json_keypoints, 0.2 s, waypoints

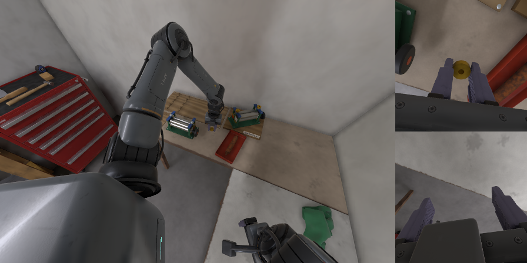R 320 24 243, 0 0 -100, 0 -100 0, 94. L 341 594 87, 1 0 -100, 95 -32 0, 27. Base. Head 82 52. Camera 171 74 754, 9 61 -79, 99 -14 0
{"right": {"points": [319.7, 23.9, 362.8, 319.7, 80.9, 242.8, 319.7, -33.1, 242.7]}, "left": {"points": [340.6, 594.0, 207.4, 363.3, 586.5, 87.6, 319.2, 601.5, 87.3]}, "base": [0.0, 0.0, 0.000], "head": [1.426, 0.912]}

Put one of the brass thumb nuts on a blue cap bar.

{"right": {"points": [319.4, 24.0, 362.9, 319.4, 81.0, 242.9, 319.5, -33.0, 243.0]}, "left": {"points": [336.0, 596.6, 237.4, 346.5, 595.0, 117.5, 326.7, 598.4, 117.4]}, "base": [-0.1, 0.0, 0.000], "head": [1.424, 0.912]}
